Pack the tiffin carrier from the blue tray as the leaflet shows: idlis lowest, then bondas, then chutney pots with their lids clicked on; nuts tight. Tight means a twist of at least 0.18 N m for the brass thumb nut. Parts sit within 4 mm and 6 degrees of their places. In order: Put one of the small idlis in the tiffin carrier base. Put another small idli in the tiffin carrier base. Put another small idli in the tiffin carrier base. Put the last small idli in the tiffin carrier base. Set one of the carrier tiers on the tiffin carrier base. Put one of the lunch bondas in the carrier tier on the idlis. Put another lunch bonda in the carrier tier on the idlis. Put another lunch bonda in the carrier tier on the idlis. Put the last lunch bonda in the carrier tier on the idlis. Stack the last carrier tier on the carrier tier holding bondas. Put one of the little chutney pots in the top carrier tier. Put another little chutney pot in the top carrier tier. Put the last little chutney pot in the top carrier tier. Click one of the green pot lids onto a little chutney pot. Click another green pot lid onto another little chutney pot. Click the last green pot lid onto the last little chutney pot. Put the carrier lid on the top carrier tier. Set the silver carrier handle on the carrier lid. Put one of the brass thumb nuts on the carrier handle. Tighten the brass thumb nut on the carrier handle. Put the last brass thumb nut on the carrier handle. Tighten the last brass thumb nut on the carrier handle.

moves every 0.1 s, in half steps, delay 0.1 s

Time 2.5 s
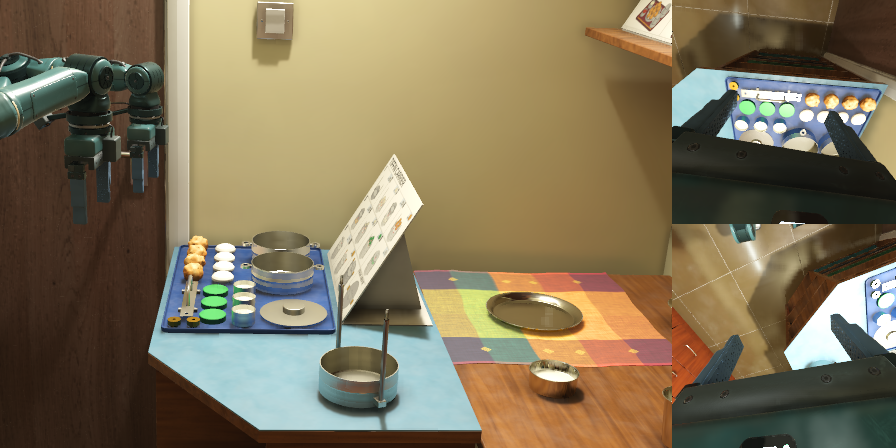C518 R407620610499600499506501600110e376577543 L407638720501600500506500600110e335590741

hold
R500494500 L500494500
R500480500e500482500 L500480500e500482500
R500464500e500464500 L500462500e500464500
R500454500e500454500 L500454500e500454500
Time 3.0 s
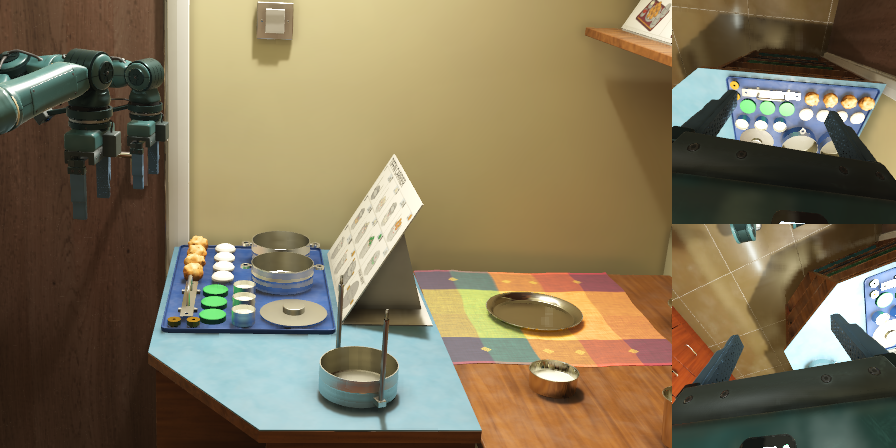C518 R407616610499600499506501600110e376573544 L407634720501600500506500600110e335586741

R500458500e500456500 L500458500e500456500
R500468500e502462500 L500468500e500462502
R500484500 L500484500
hold
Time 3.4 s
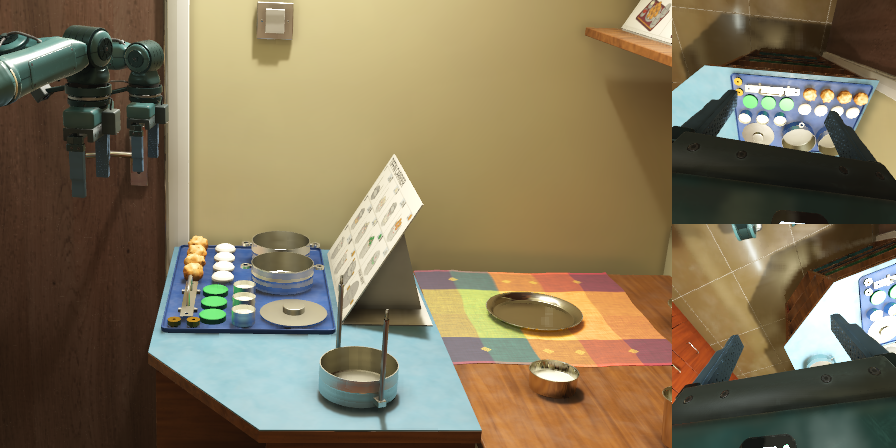C518 R407609610500600499506501600110e376566543 L407627720501600500506500600110e335578741

hold
hold
hold
hold
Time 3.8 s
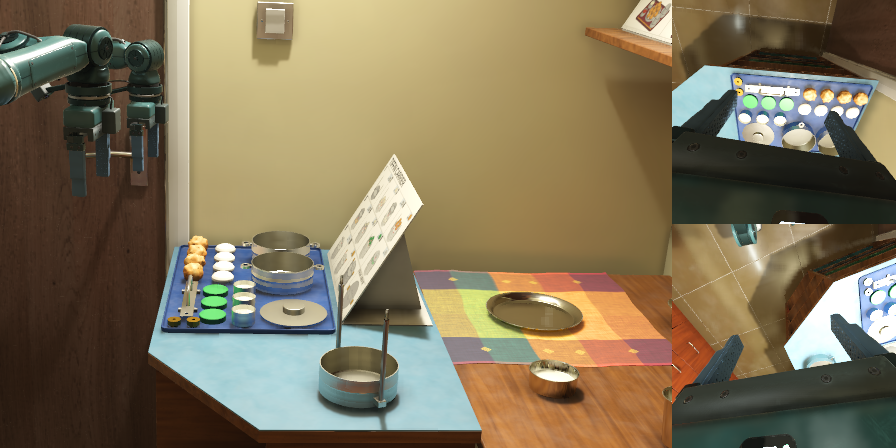C518 R407609610499600499506501600110e376566543 L407627720501600500506500600110e335579741

B506499498
B517498495
B531496492
B543494489
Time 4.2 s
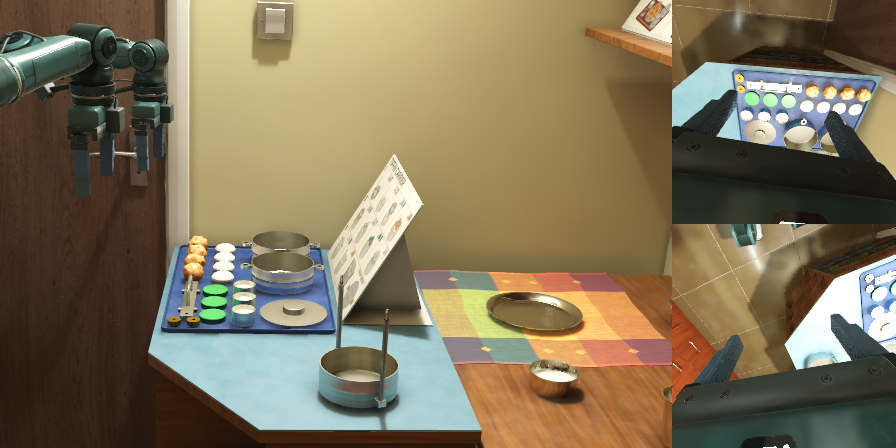C518 R413608608500600499507501600110e381566541 L415627718501600500507500600110e343579739

B552493487
B559492485
B562492484
B563491483
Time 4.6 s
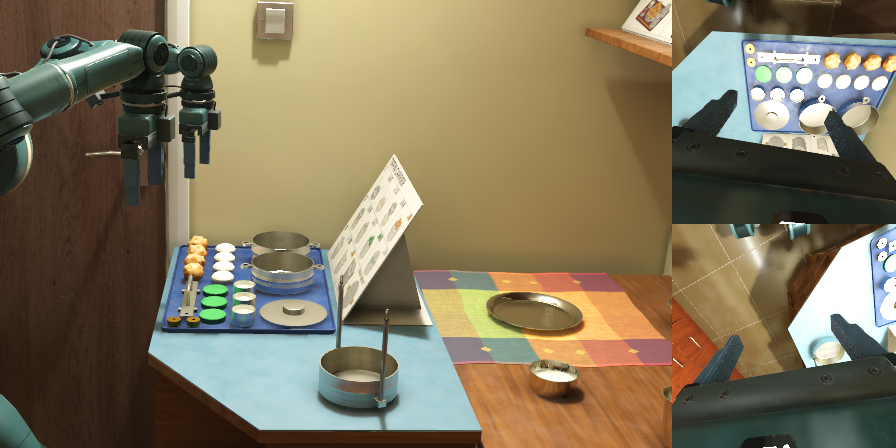C518 R437609598500600499511501599110e402566533 L443627708501600500511500599110e372579733

B561491483
B556492485
B547494488
B536495490
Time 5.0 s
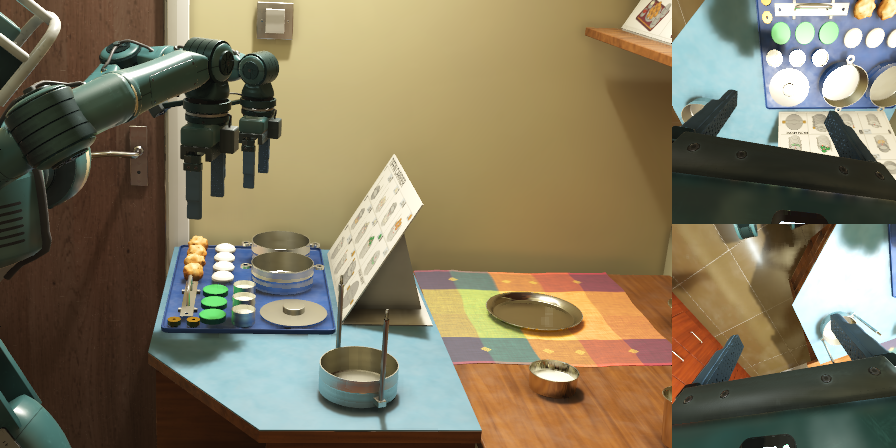C518 R460609587499600499516501599110e422566524 L471627696500600500516500599110e401579724

B524497493
B511499497
hold
hold
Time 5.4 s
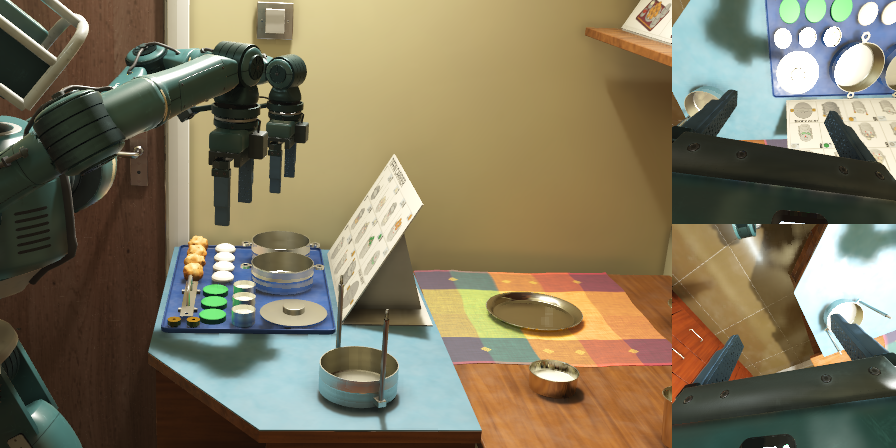C518 R466609584499600499517501599110e427566521 L479627693500600500517500599110e409579722

hold
hold
hold
hold
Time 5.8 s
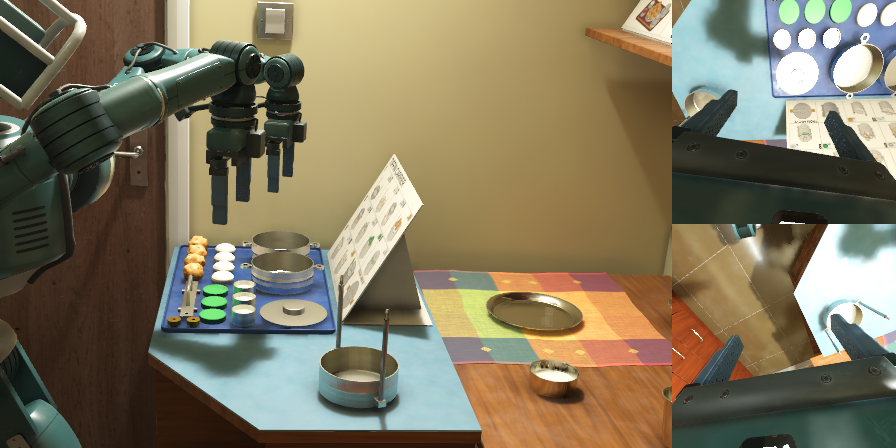C518 R466609584499600499517501599110e427566521 L478627693501600500517500599110e409579722

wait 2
L498500504
L497498510502500500500
L496496517504500500500e490496501
L497496523504500498500e486494502
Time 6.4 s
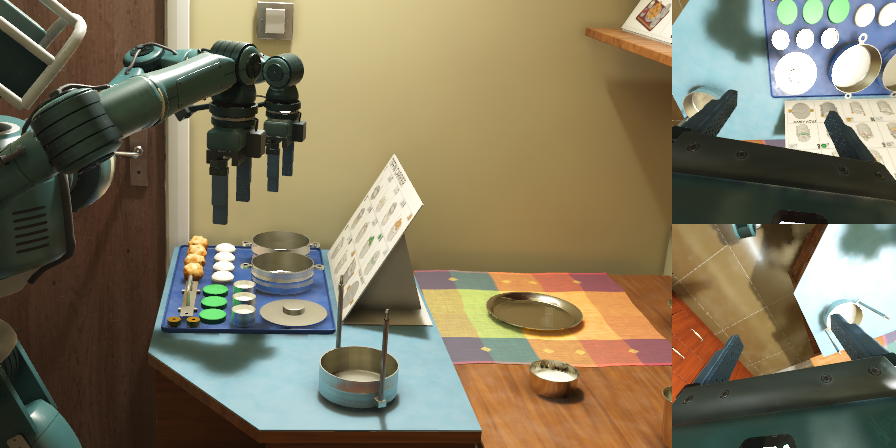C518 R466609584499600499517501599110e427566521 L478626695501600501517499599110e408579722

L495494529506500497500e484496504
L492494535506500497500e483500506
L489496540506500499500e479500507
L487496544508502499500e477500507
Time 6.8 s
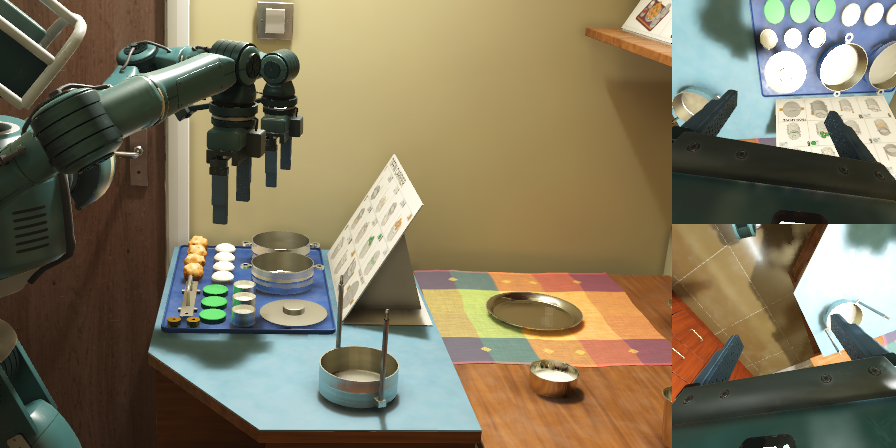C518 R466609584499600499517501599110e427566521 L476625702502600505517495598110e404579724

L484494550508500499500e475500507
L480494553508500499500e471502508
L478498555508500499500e469504508
L475500557508502501500e467506508
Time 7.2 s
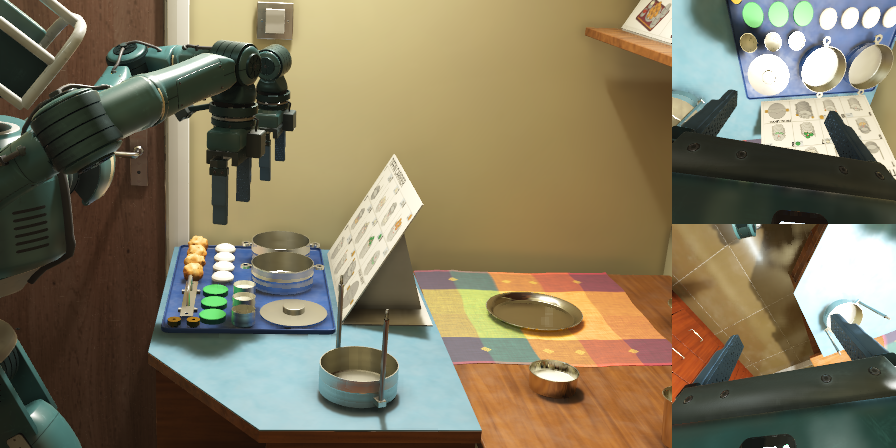C518 R466609584499600499517501599110e427566521 L472625713503599510517489598110e398579725

L473502560508502501500e467506508
L469504558506500501500e467512510
L467508558506500503500e467516510
L465514557504502503500e467520510
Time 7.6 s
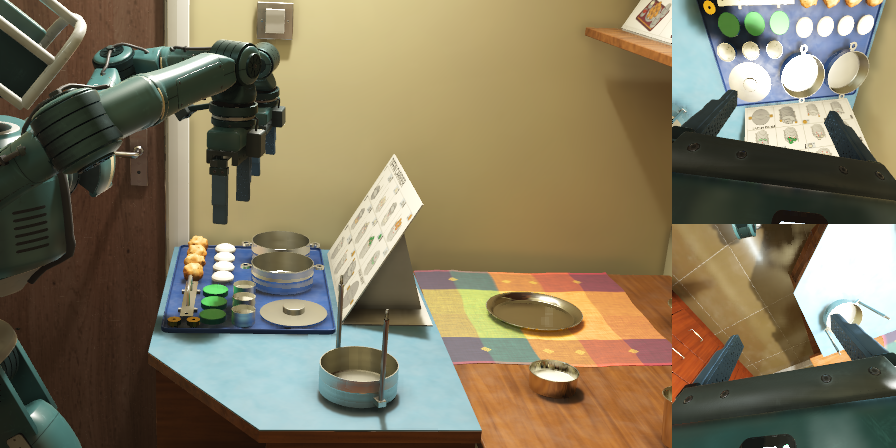C518 R466609584499600499517501599110e427566521 L465625726502599515518485597110e390582727

L464518555504504503500e467524510
L464520553503504506500e469526510
L464524549503504506500e473530509
L463528543501506506500e473534509
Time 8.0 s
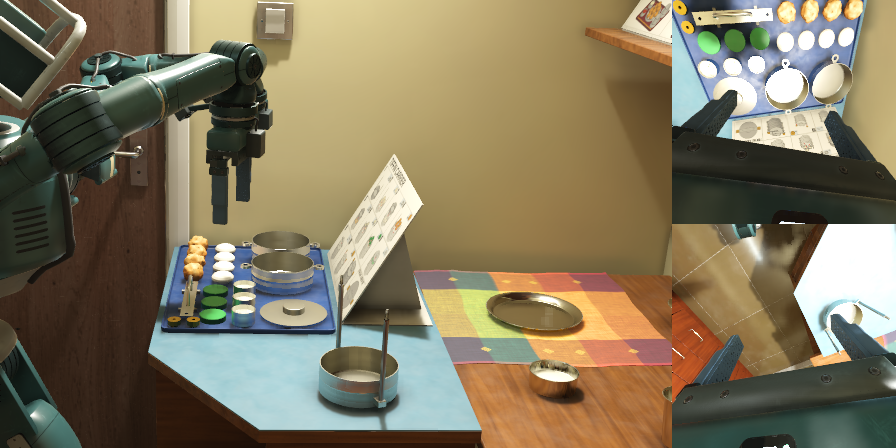C518 R466609584499600499517501599110e427566521 L457630737500599516521484596110e383587729

L464532537499506506500e477536509
L468536534499508508500e479534507
L469538530499508508500e483536506
L473540523497510508500e485538506
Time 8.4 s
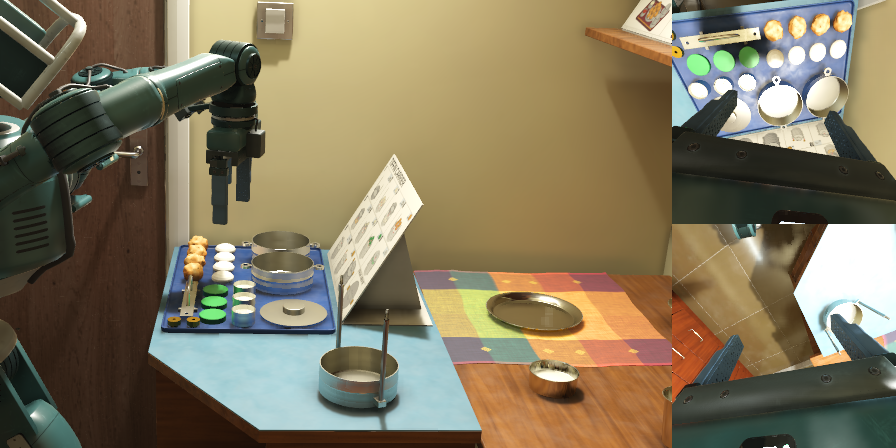C518 R466609584499600499517501599110e427566521 L450638745496599515527486595110e378595731

L476540519497510506500e489540505
L480540515497510506500e490534503
L483540510497512508500e492538503
L487540506497512508500e496534502
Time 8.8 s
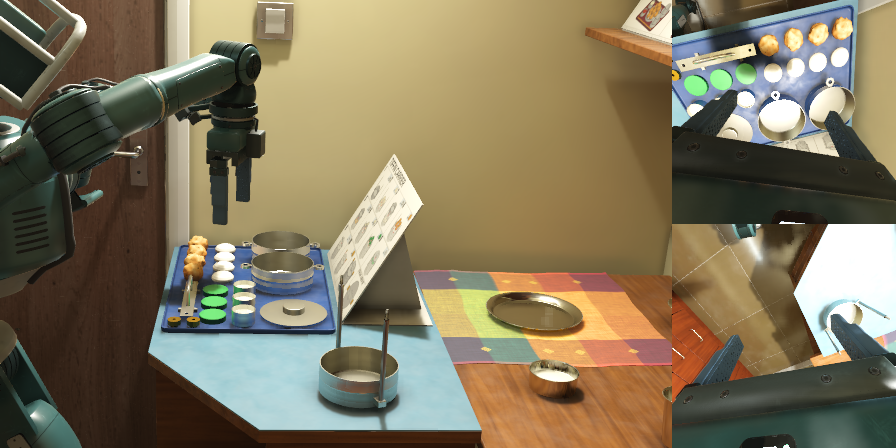C518 R466609584499600499517501599110e427566521 L445646748492599513536491593110e376603732

L492536503497512506500e500532502
Re500504502 L494534501497514506500e502532502
Re502502500 L496532498497514504500e502532502
L498530498497512504500e504526500
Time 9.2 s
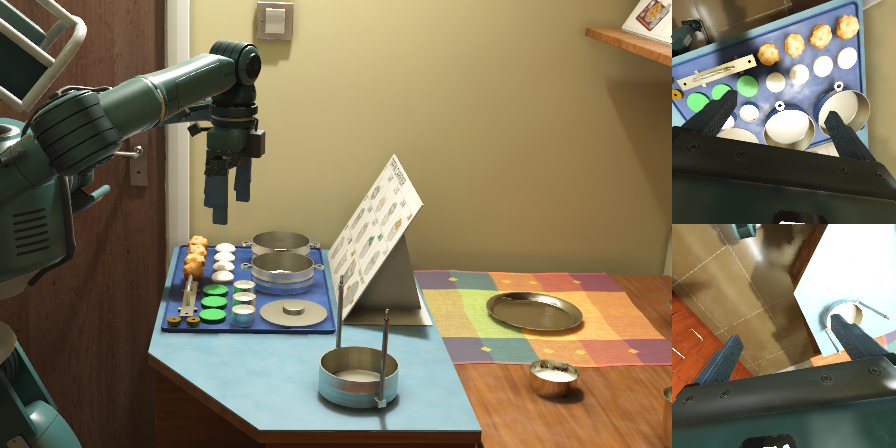C518 R466609584499600499517501599110e427567521 L444654748489599511545495589110e376610732

Re500496498 L500526496497510504500e504522500
L500522496497510504500e506522499
L502520496498510502500e506518499
L502518496498508502500e506516499
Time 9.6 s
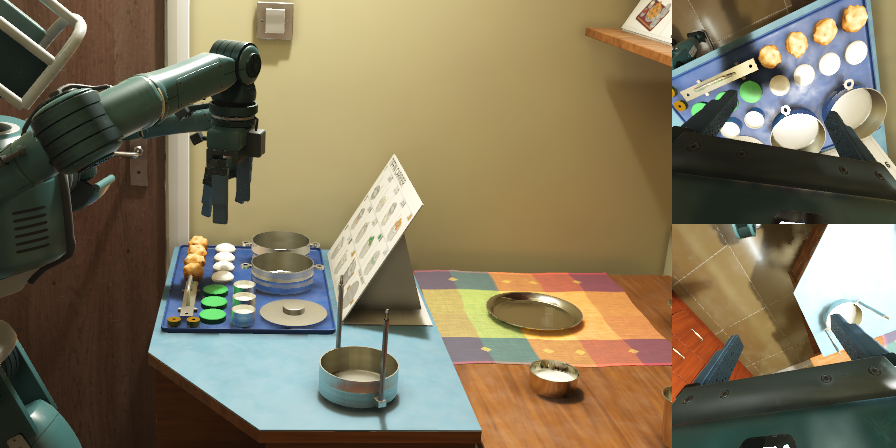C518 R466609584499600499517501599110e427566521 L444659747487599510552498585110e377615732

L502512496498506502500e506514499
L502510498498506502500
L502508498
hold
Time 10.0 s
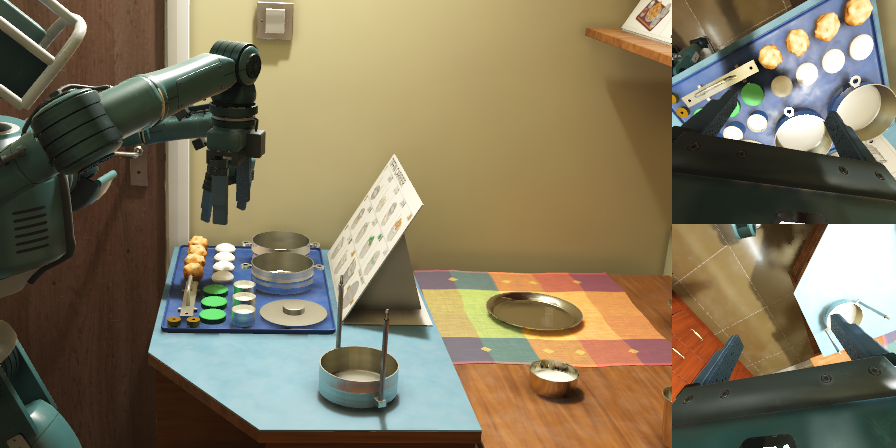C518 R466609584499600499517501599110e427566521 L444662747486599509555500583110e378616732

hold
hold
R490508481 L498520500500502500460
R479518460 L498544502500502500460
R468528437 L498566502500500500460e496508498
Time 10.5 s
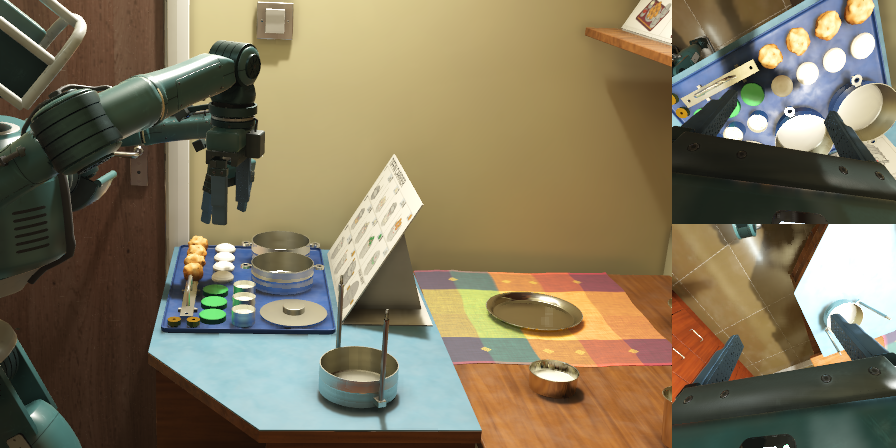C518 R464610581499600499517501599110e426567517 L444665747486599510556500583104e378616732

R459534424 L500578502500500500460
R454538417 L500576502
R456538417500500500500e452524417 L498562500
R456538417e446524422 L498542500
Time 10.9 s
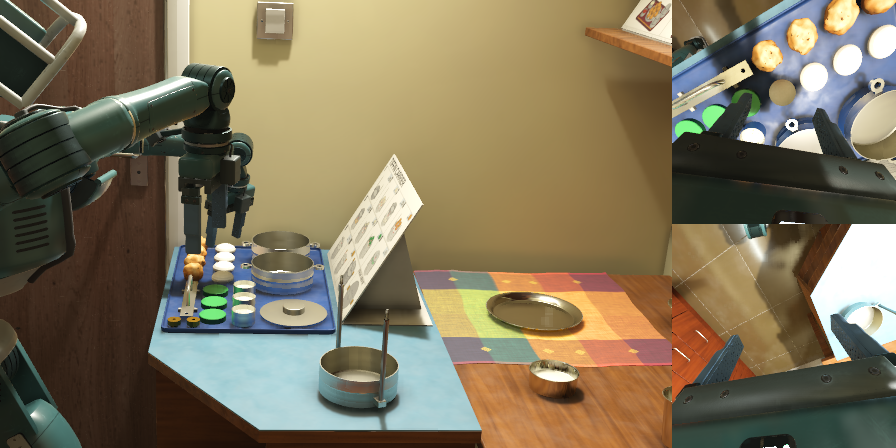C518 R456617565500600500517500599110e418571498 L444680747485598510556500583068e379617732

R454538417e442530422 L498526500
R454538417e441534427 L500512500
R456538417e435538431
R456538417e430542436
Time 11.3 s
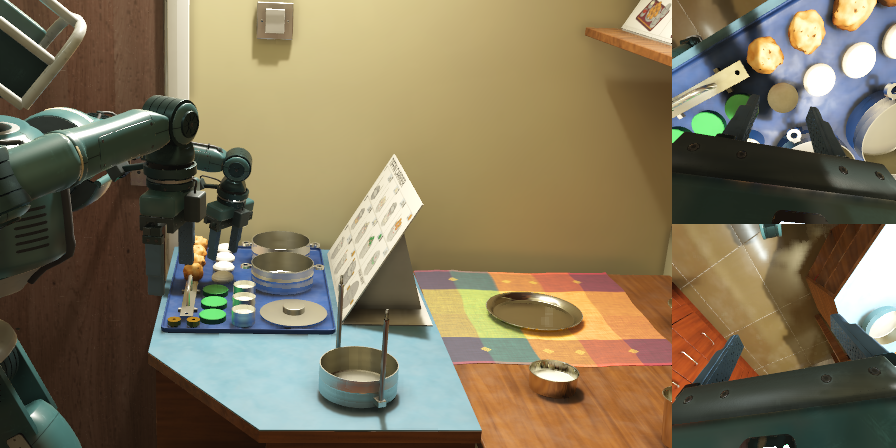C518 R447626547500600500517500599110e405579482 L444685747486598510556500583060e379617732

R456538417e424546441
R456538417500500500500e419548447
R456538421
R467528440
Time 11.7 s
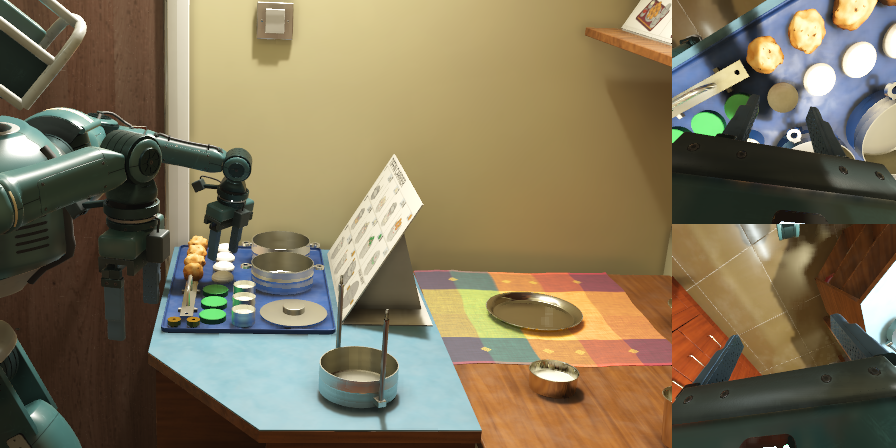C518 R437634529500600500517499599110e388589470 L444685747486599510556500583060e379617732

R479516462
R492508483 L500502502
hold
R500500500
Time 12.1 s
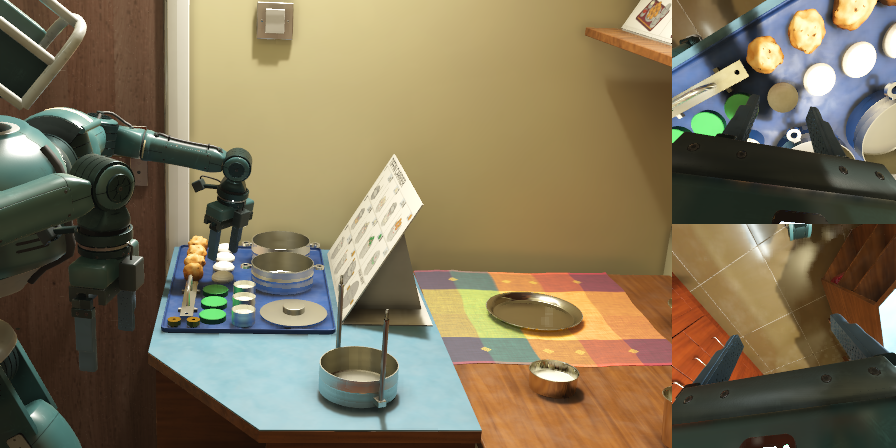C518 R434637522500600500517500599110e383593468 L444685747486599510556500583060e379617732

hold
L500504500
L500524500
L502546500502498500500
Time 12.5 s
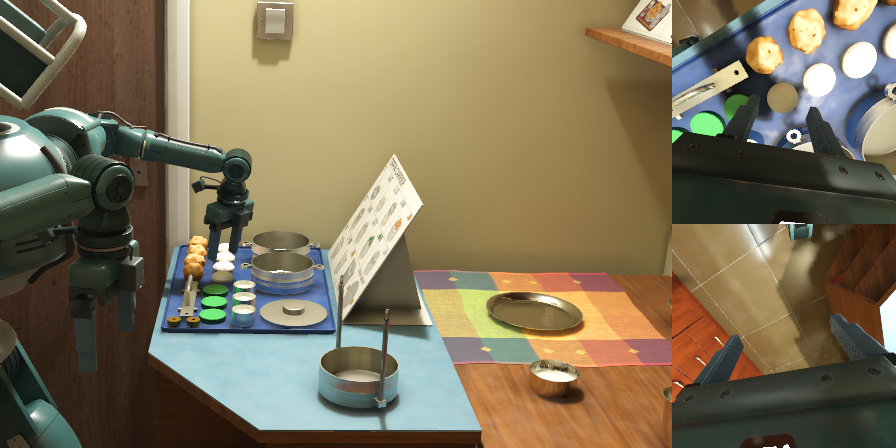C518 R434637522500600500517500599110e383593468 L444687747486599510556500583060e379617732

L502558500
L500556500500500500500
L500542500
L500528500
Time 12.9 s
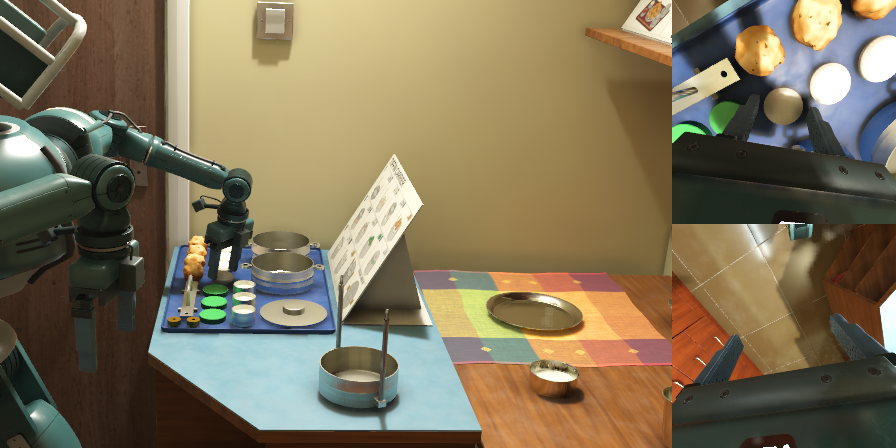C518 R434637522500600500517500599110e383593468 L444698747485598510556500583060e384616732

L500514500
L500504500
hold
L500500500
L500500500500500500497
hold
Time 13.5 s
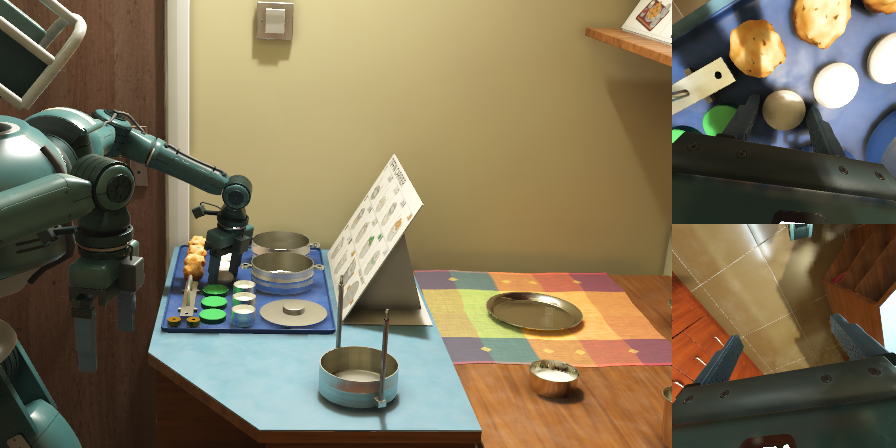C518 R434637522500600500517500599110e383593468 L444700747486598510555500583060e384615732

L500500500500500500497
hold
L500500500500500500497
hold
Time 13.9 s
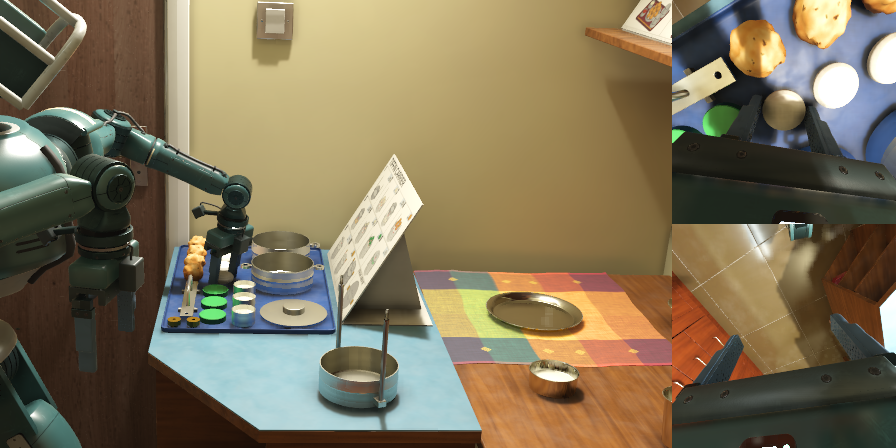C518 R434637522500600500517500599110e383593468 L444700747486598510555500583051e384615732

L500500500500500500497
hold
L500500500500500500497
hold
L500500500500500500497
hold
L500500500500500500497
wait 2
L500476500
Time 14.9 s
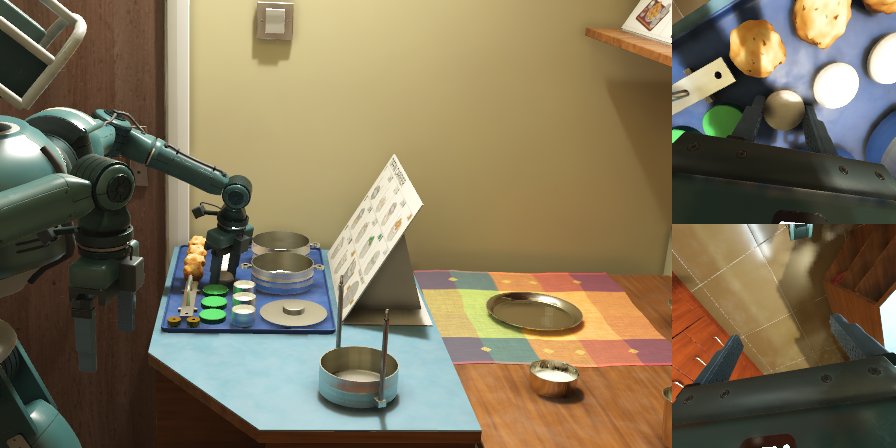C518 R434637522500600500517500599110e383593468 L444700747486598510555500583047e384615732

L502450498500500500497
L505424491
L510412481
L525424453500498500500
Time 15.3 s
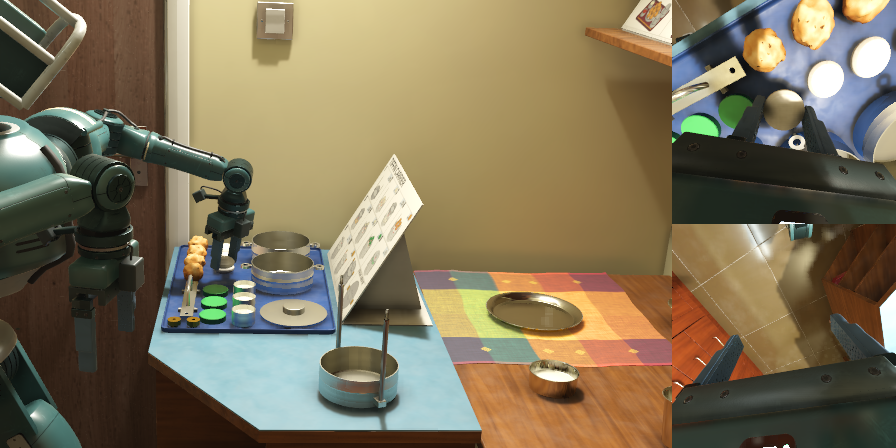C518 R434637522500600500517500599110e383593468 L445686745486598510556500583047e380615732

L539446427500496500500
L549460409500496502500
L551466407500496502500
L551466407500496500500
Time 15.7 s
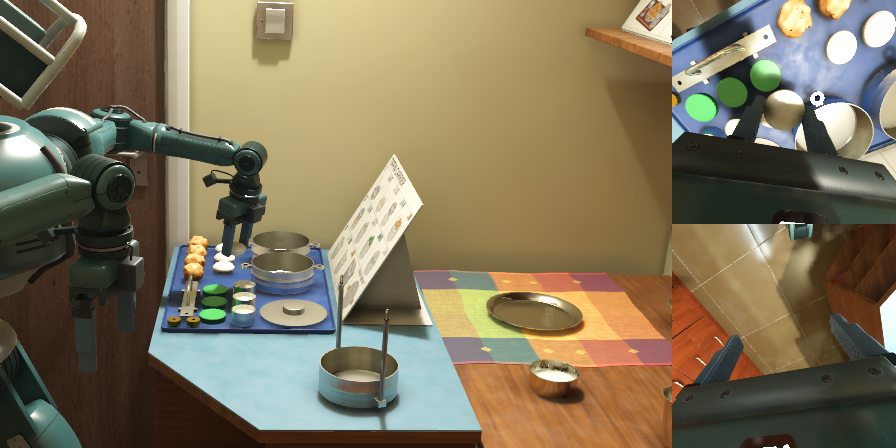C518 R434637522500600500517500599110e383593468 L455676728485598510553499585047e389613732

L549468407498494500500
L549468407
L549468407500496500500
L551468407500496498500
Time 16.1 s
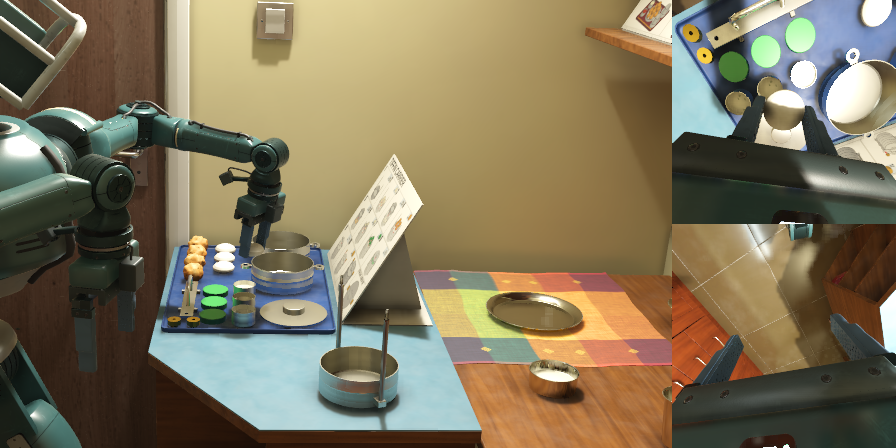C518 R434637522500600500517500599110e383593468 L466669708485598509550500586047e404609730

L549468407500496500500e577474471
L549468407498496500500e579470466
L551466409498496500500e578470460
L549468409500496500500e575468455
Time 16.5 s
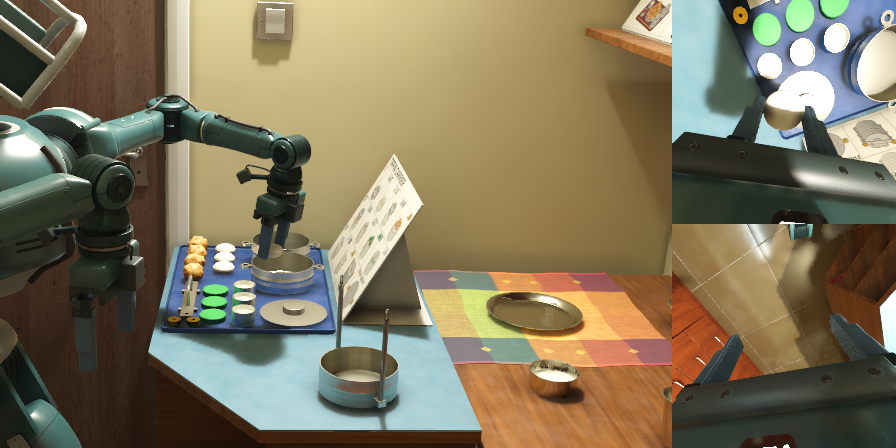C518 R434637522500600500517500599110e383593468 L477662689484598508548500588047e422604723

L549468407500496500500e576470446
L551466407500496498500
L549468407500496498500
L549468407500496500500
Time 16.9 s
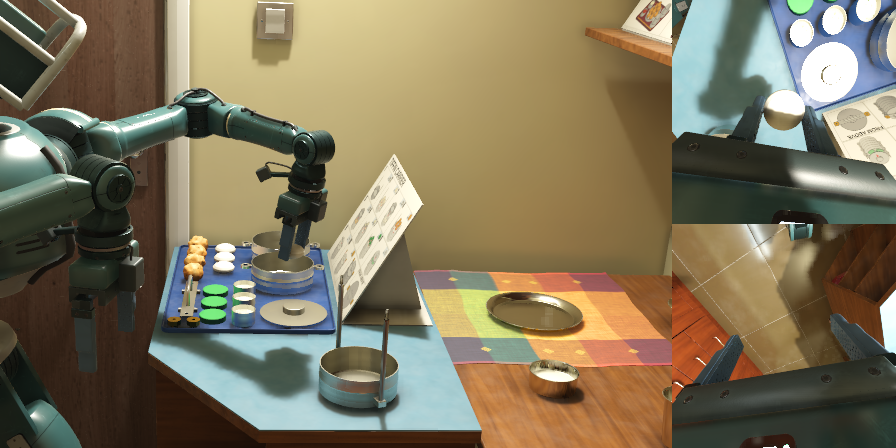C518 R434637522500600500517500599110e383593468 L488655669484598508545500589047e438598711

L549468407498496500500
L551470405498496500500
L549476407500496500500e554484413
L549486407500496498500e547484410
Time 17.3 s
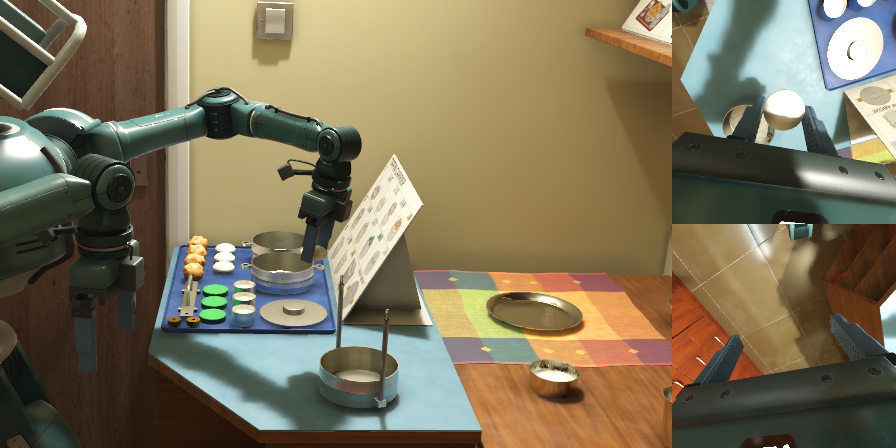C518 R434637522500600500517500599110e383593468 L499648649483598507542500591047e451594694

L549494409500496498500
L541504423500496498500
L533512438
L521518461500498498500
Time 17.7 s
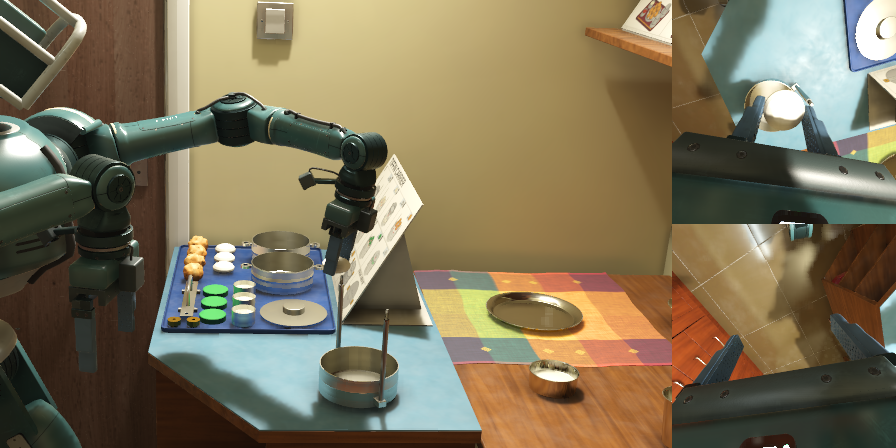C518 R434637522500600500517500599110e383593468 L508649633484598507540500592047e459594676

L513518478
L505512493
L502504498
hold
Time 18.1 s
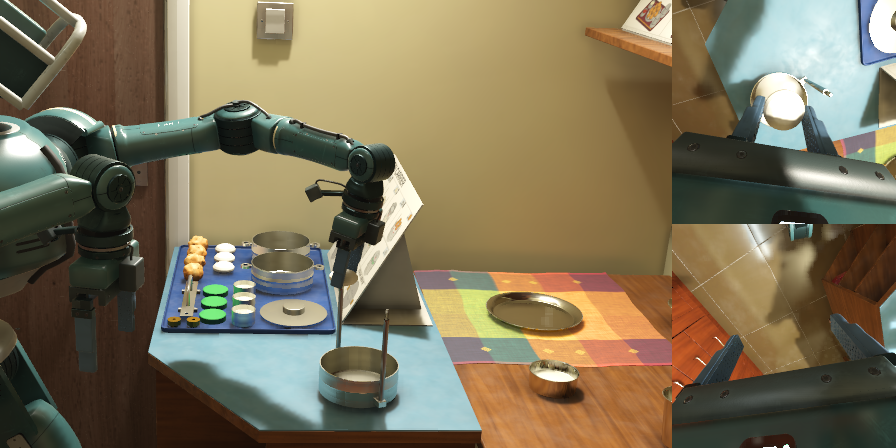C518 R434637522500600500517500599110e383593468 L510651630484598507539500592047e460596673

hold
L500522500
L500546502
L498572502
L500586502498500500500e504536502
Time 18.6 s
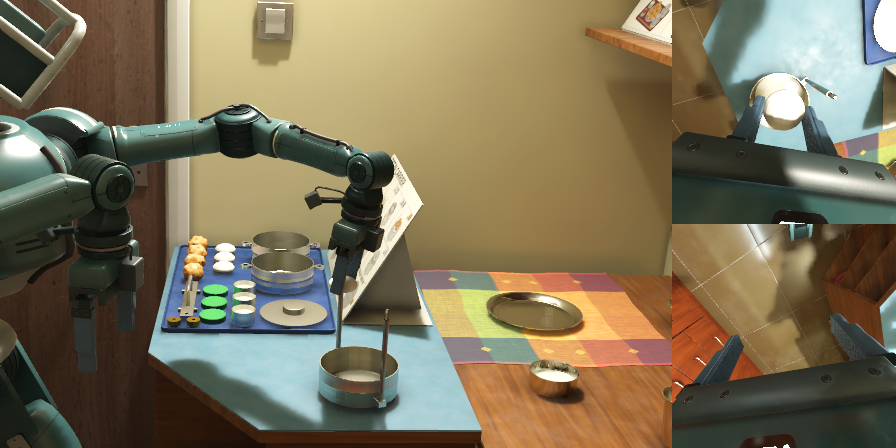C518 R434637522500600500517500599110e383593468 L510658630484598507539500592047e460600673

L498594500e504538498
Re502504500 L500594500e505542491
L500594498
L500590500
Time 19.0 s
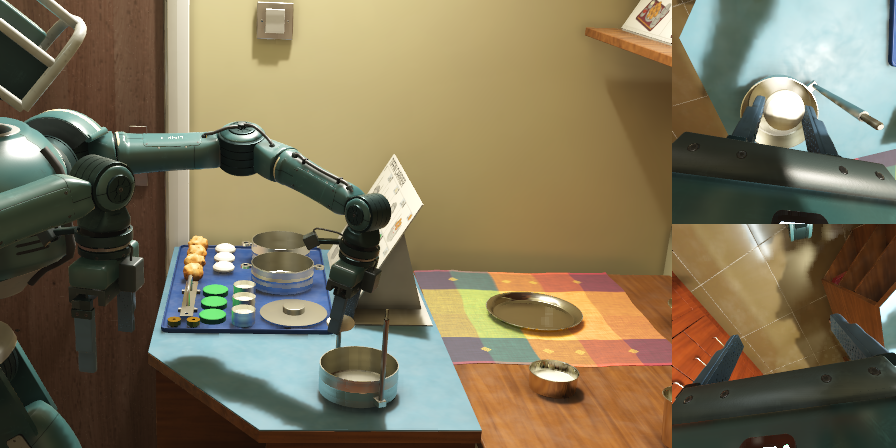C518 R434637522500600500517500599110e383593468 L510678630484598506539501592047e461609672

L498584500
L500570500
L502552500
L500536500
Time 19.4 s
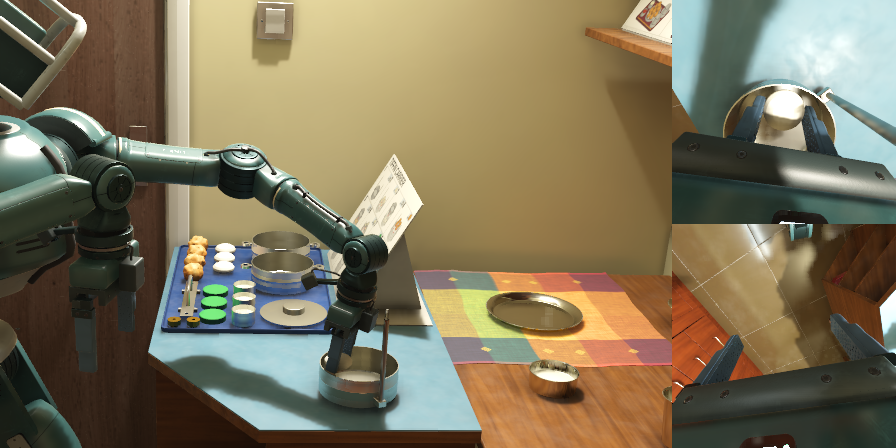C518 R434637522500600500517500599110e383593468 L510694630484598506539501592047e461618669

L500524500
L500518500
L500510500
hold
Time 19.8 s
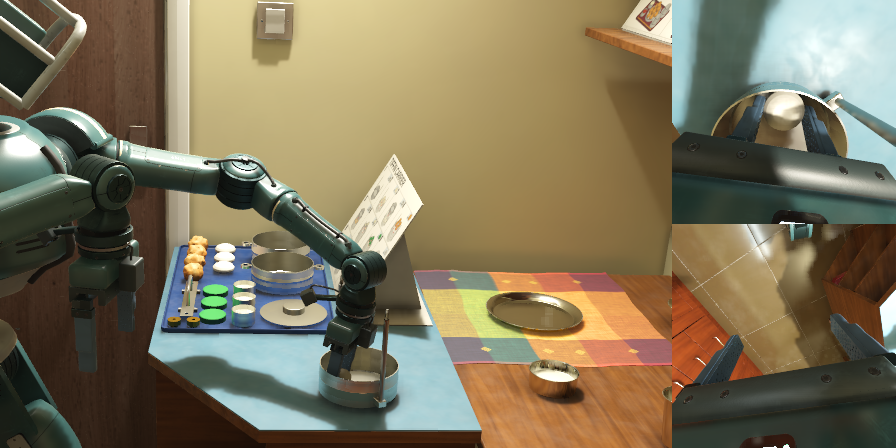C518 R434637522500600500517500599110e383593468 L510700630484598506539501592047e461620668

hold
L500502500500500500509
hold
hold
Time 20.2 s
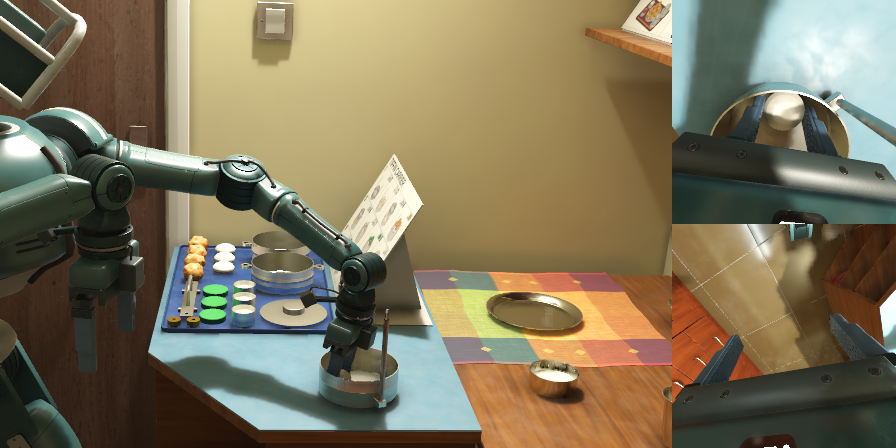C518 R434637522500600500517500599110e383593468 L510700630484599506539501592055e461621668

hold
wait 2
L500474500e504480503
Re498494500 L500448500e503464512
L502418500e502452516
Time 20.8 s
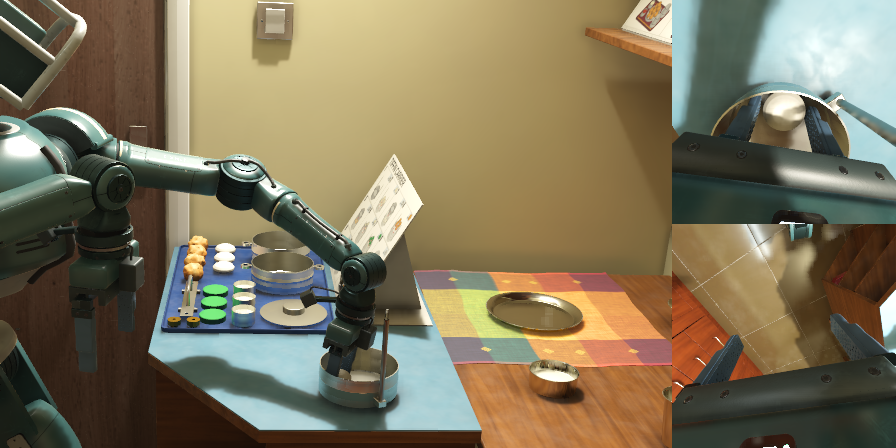C518 R434637522500600500517500599110e383593468 L510696630484599506539501592056e461617669

L500400500
L500390502
L500390500
L500390500e495444507
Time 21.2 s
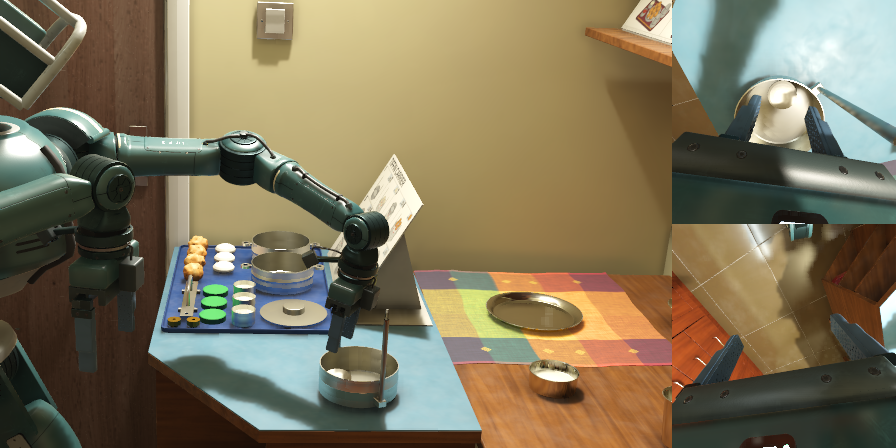C518 R434637522500600500517500599110e383593468 L510675630484599506539501592056e461606673

L497392504502498502500
L489402526504492500500
L480420551503484496500
L471456578503480494500
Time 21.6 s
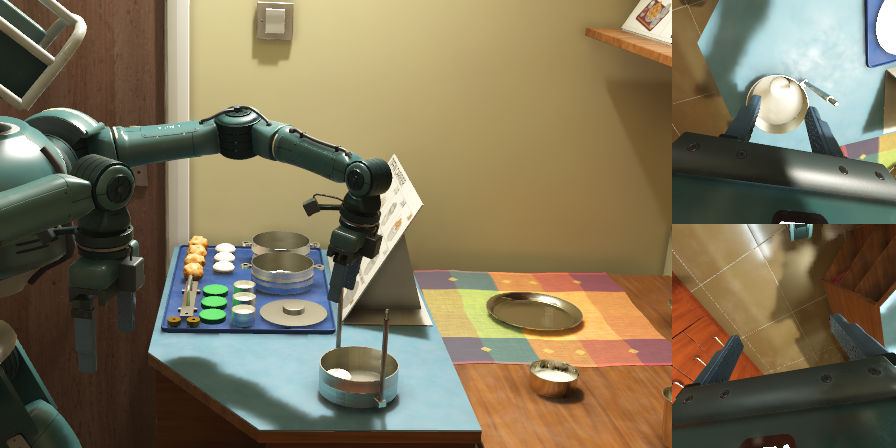C518 R434637522500600500517500599110e383593468 L508653633485599507536499593056e458595679

L463488595505478493500e461486591
L460510602507476493500e451494595
L460518602505476493500
L460522602505476493500
